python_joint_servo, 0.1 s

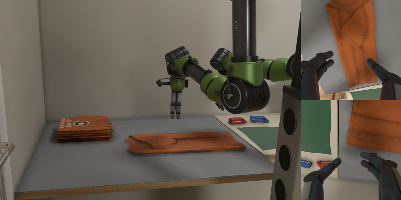R joints -42 28 67 -43 -99 -72, 553 94 945, 17 3 -99, -38 92 -4, 46, tips 0 -32 145, 12 31 146, -12 31 146. L joints 28 -16 123 24 -72 143, 400 342 960, 4 0 -100, 99 -14 4, 80, tips 0 48 146, 12 -50 147, -12 -49 147. Torso joints 747. Base. Camera -813 463 1307, 97 -1 -24, -1 -100 2
right.servo_j([-0.742, 0.482, 1.165, -0.753, -1.734, -1.257])
right.gripper.move(0.046)
right.move_thumb(0.000, -0.032, 0.145)
right.move_index(0.012, 0.031, 0.146)
right.move_middle(-0.012, 0.031, 0.146)
left.servo_j([0.494, -0.276, 2.143, 0.425, -1.262, 2.497])
left.gripper.move(0.080)
left.move_thumb(0.000, 0.048, 0.146)
left.move_index(0.012, -0.050, 0.147)
left.move_middle(-0.012, -0.049, 0.147)
torso.move(0.747)
base.move(0.000, 0.000, 0.000)

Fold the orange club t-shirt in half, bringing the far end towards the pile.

right.servo_j([-0.732, 0.509, 1.107, -0.710, -1.796, -1.063])
right.gripper.move(0.041)
right.move_thumb(0.000, -0.029, 0.145)
right.move_index(0.012, 0.028, 0.146)
right.move_middle(-0.012, 0.028, 0.146)
left.servo_j([0.468, -0.295, 2.145, 0.443, -1.248, 2.460])
left.gripper.move(0.081)
left.move_thumb(0.000, 0.050, 0.146)
left.move_index(0.012, -0.048, 0.147)
left.move_middle(-0.012, -0.048, 0.147)
